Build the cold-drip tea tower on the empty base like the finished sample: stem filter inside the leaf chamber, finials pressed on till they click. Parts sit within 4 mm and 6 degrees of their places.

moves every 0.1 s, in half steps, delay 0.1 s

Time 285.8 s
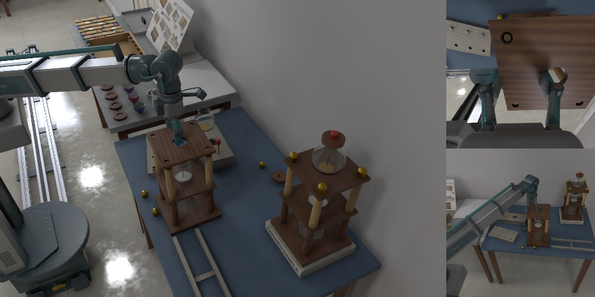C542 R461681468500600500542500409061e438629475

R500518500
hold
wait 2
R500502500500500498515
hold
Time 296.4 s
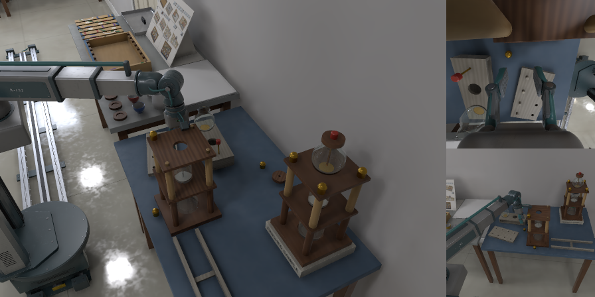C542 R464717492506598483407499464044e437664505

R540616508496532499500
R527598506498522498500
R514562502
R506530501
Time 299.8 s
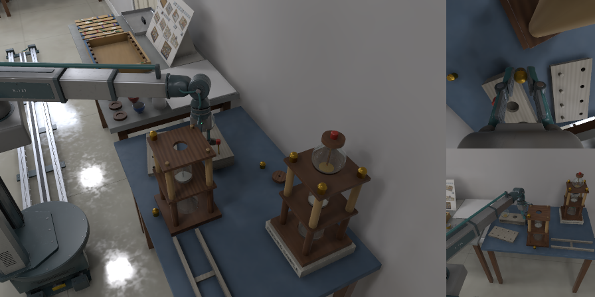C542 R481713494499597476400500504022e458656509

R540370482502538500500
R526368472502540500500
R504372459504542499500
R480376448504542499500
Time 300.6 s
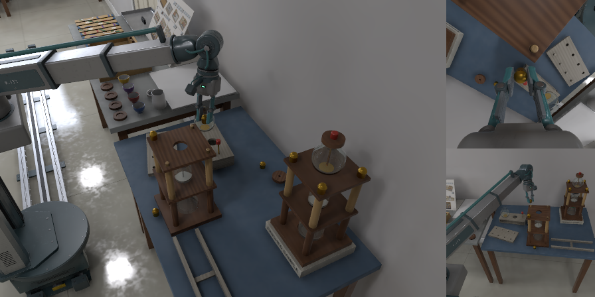C542 R482674483490598482412500547022e463624496

R461490472500516500500
hold
hold
hold
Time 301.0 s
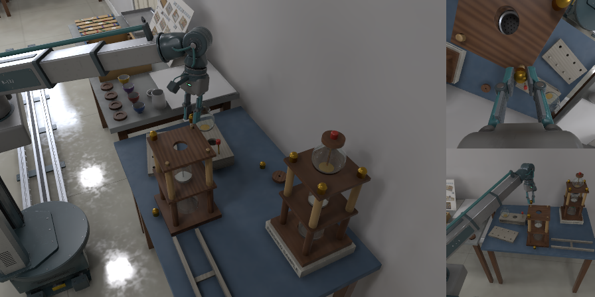C542 R474670477488598483418500557022e457620491

hold
R498510500498500500500
R496520499
R496532499
R498534500
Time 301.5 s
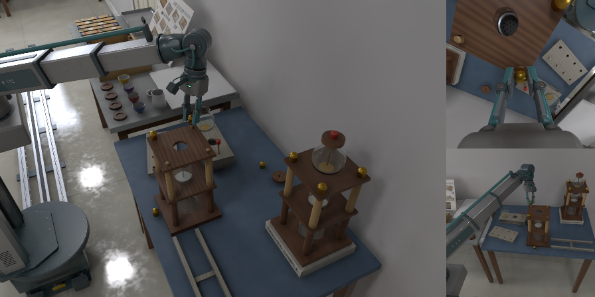C542 R473672477488598482418500557022e456623491

R500524500
R500512500
R500504500
hold
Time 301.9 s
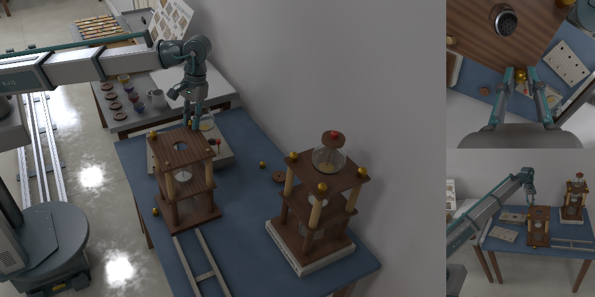C542 R473676477488598482418500557022e456626491

hold
R500502500500500500522
hold
hold
hold
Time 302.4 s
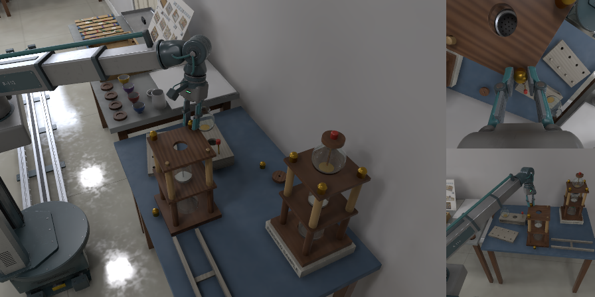C542 R473676477488598482418500557033e456626491

hold
hold
R500486500
R500460500
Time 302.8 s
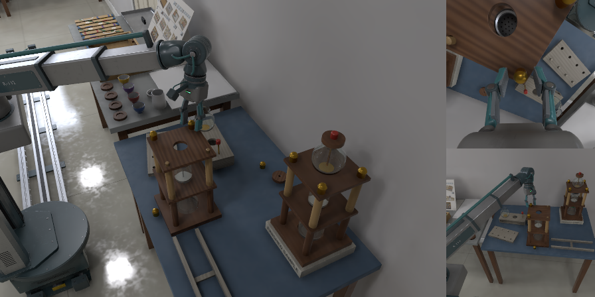C542 R473676477488598482418500557044e456626491

R490442502500504500500
R471442507504510497500
R439456513507520493500
R408472518512528488500
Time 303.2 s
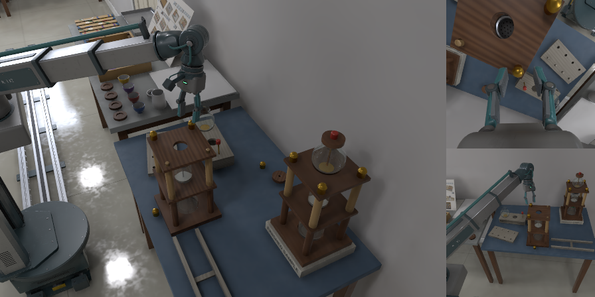C542 R469667478488598485421500561044e452618491

R386488522516534485500
R375506519520536483500
R377524513521534479500
R381544502522530472500
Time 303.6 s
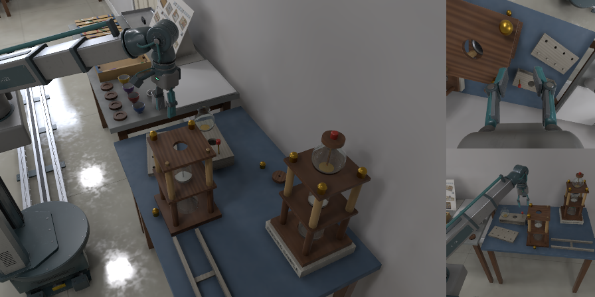C542 R449666481496600496435500576044e428617488

R391562488525524468500
R407580476525518466500
R427596463527512464500
R446608454524508462500
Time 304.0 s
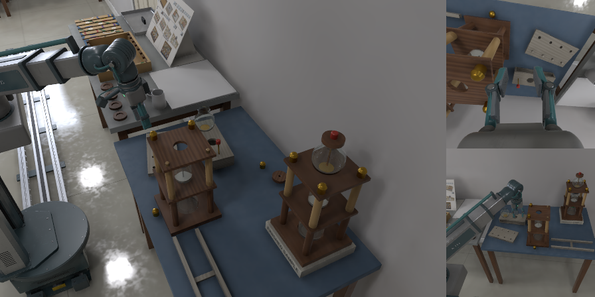C542 R433679478516598510444500583044e401630480

R465614447524506462500
R483616442522504462500
R498618438523504464500
R510618436521506466500
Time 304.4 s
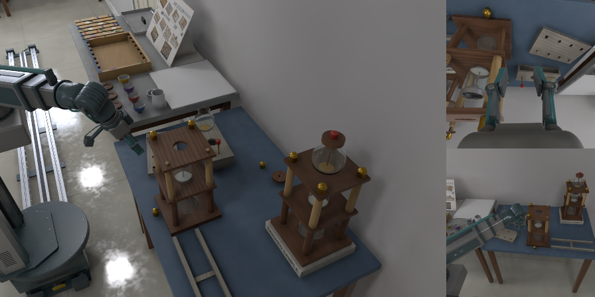C542 R428696470535591522447500584044e388645470

R521616436519508467500
R529616437517510469500
R535614438516512469500
R539614439514514472500
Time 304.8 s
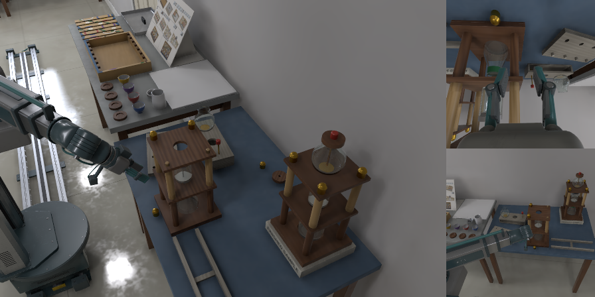C542 R433719458555578531451500587044e381673454

R538608446510514476500
R532598457509512480500
R522574470506508487500
R512544486
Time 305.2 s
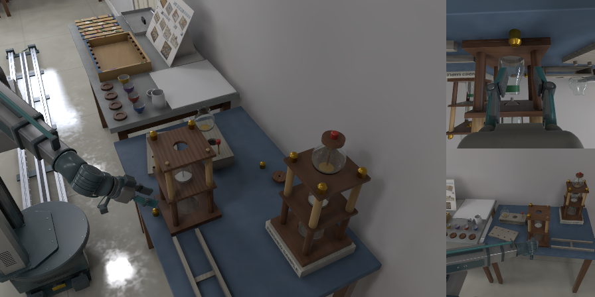C542 R439736450567568532457500590044e382691447

hold
hold
hold
R500522502
R500544502
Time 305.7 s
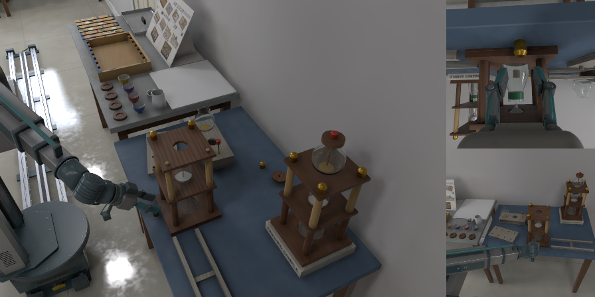C542 R439738449567567531458500591044e382694446

R500558502
R500552500
R500536500
hold
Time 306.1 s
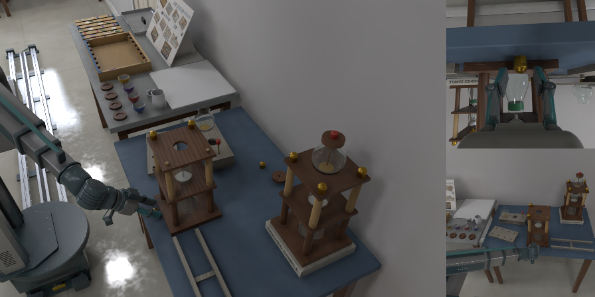C542 R439747449567567531458500591044e382702446

hold
hold
hold
R500500500500500500469
hold
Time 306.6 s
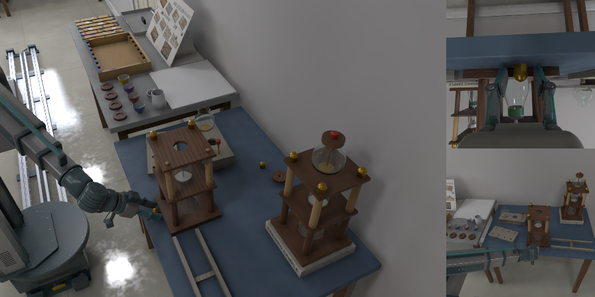C542 R439748449567567531458500591044e382702446

hold
hold
hold
hold
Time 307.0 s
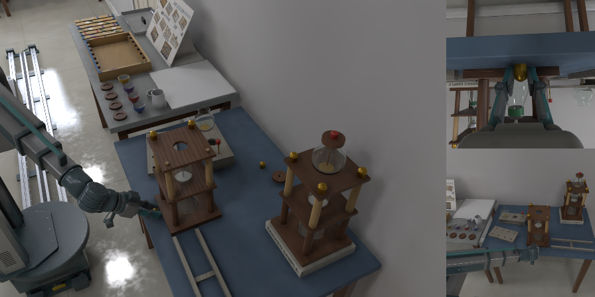C542 R439748449567567531458500591022e382702446

R500486500
R500462498500498502500
R498432490498494502500
R497404480499490504500
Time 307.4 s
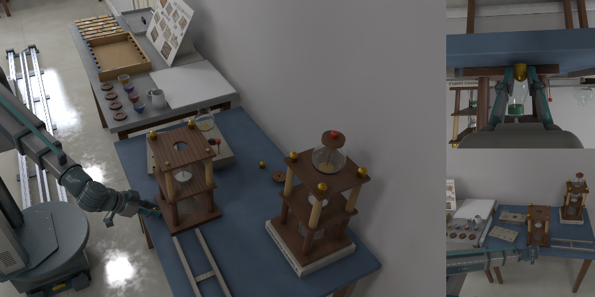C542 R439745449567567532457500590022e383697446

R495388468497486505500
R496382458497482507500
R496382450497478507500
R498382446497474507500
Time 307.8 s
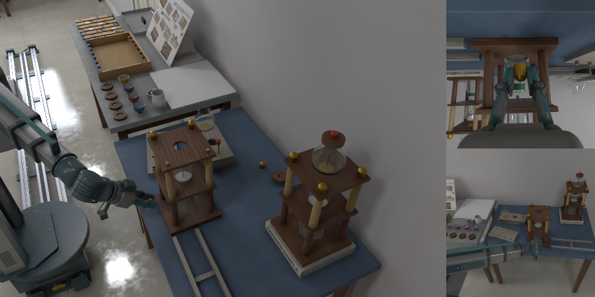C542 R439726444562570536450500586022e385680438

R498382446497470507500
R500382447497468505500
R505382453497466505500
R512378460498464502500
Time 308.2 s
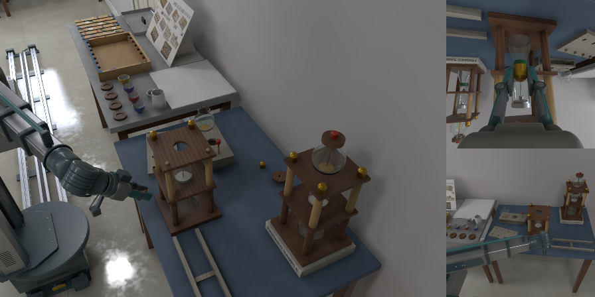C542 R438706435552573544436500577022e391662425

R522378470502462500500
R532378483504460497500
R544382497507458495500
R558388511509458495500
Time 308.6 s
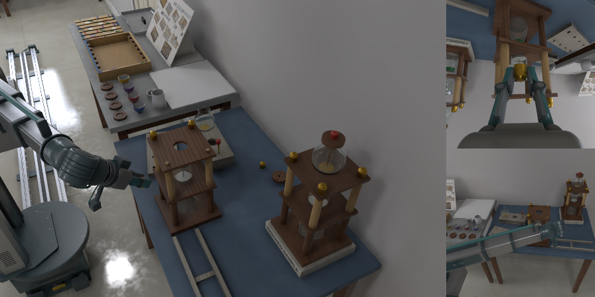C542 R442685430541573554420500560022e403644415

R568404522511460494500
R573424527509464495500
R565456526508472497500
R550488523506480497500
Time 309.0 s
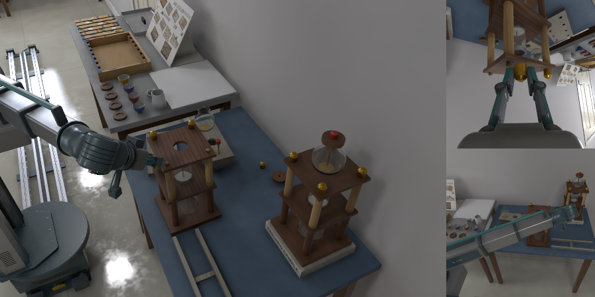C542 R453669433529569566409500540022e420634411

R532506513504488499500
R515510508
hold
R500502500
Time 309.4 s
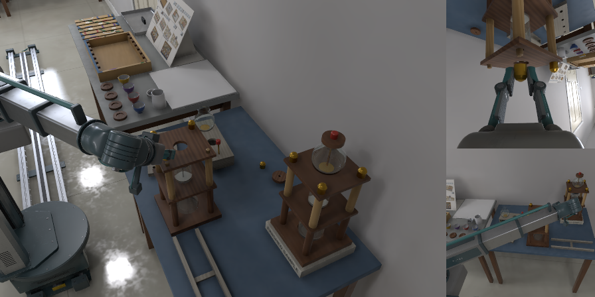C542 R459670436525567570406499534022e426635411

hold
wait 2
R500510498500500498500
R498520498502500498500
R498532498
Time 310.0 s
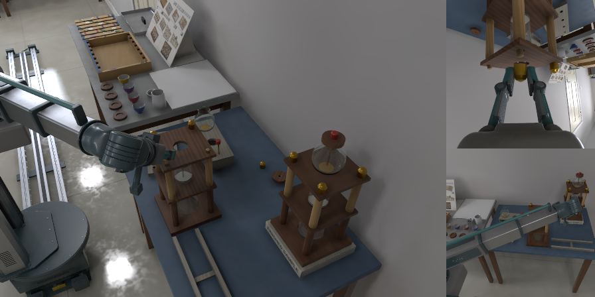C542 R459670435525567570406500534022e425637411

R500534498
R500526500
R500512500
hold
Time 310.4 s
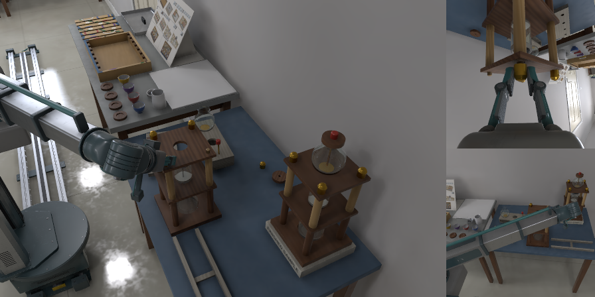C542 R459676435525566570406500534022e425641411

hold
R500502500500500500522
hold
hold
hold
